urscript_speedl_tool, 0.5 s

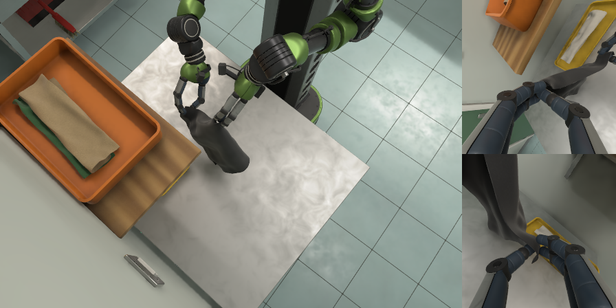R -146 1148 484, -31 49 -82, -88 -48 5, 0, tips 0 -11 146, 12 4 146, -12 6 148. L -29 972 383, -56 64 -53, 8 68 73, 0, tips 0 5 144, 12 2 145, -12 -4 147. Base. Camera 2141, 0 96 28, 100 0 0

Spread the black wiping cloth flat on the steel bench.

speedl(in_tool([-0.014, 0.076, -0.032, 0.03, -0.25, -0.45]), a=5) # right
rq_move(255) # right
set_thumb([0.000, 0.000, 0.000]) # right
set_index([0.000, 0.000, 0.000]) # right
set_middle([0.000, 0.000, 0.000]) # right
speedl(in_tool([-0.011, 0.020, 0.040, 0.02, -0.03, 0.29]), a=5) # left
rq_move(254) # left
set_thumb([0.000, 0.000, 0.000]) # left
set_index([0.000, 0.000, 0.000]) # left
set_middle([0.000, 0.000, 0.000]) # left
set_base([0.000, 0.000, 0.000])
